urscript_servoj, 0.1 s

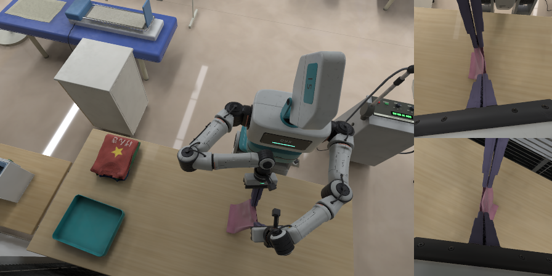R joints 97 31 -78 131 -102 99 83, 397 -78 1030, 45 5 -89, 24 -97 7, 3. L joints 99 -7 -87 40 -67 104 -115, 491 -55 1030, -29 -14 -95, -24 97 -7, 2. Torso joints 353. Base. Camera 664 -266 2100, -45 -7 -89, -20 98 2
servoj([1.6921, 0.5468, -1.3570, 2.2914, -1.7795, 1.7334, 1.4425]) # right
rq_move(250) # right
servoj([1.7362, -0.1137, -1.5145, 0.7066, -1.1693, 1.8066, -2.0122]) # left
rq_move(251) # left
set_torso([0.353])
set_base([0.000, 0.000, 0.0000])

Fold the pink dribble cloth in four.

servoj([1.7330, 0.5829, -1.2952, 2.2759, -1.6953, 1.7464, 1.3397]) # right
rq_move(255) # right
servoj([1.7741, -0.1027, -1.4876, 0.7130, -1.1451, 1.8217, -1.9425]) # left
rq_move(255) # left
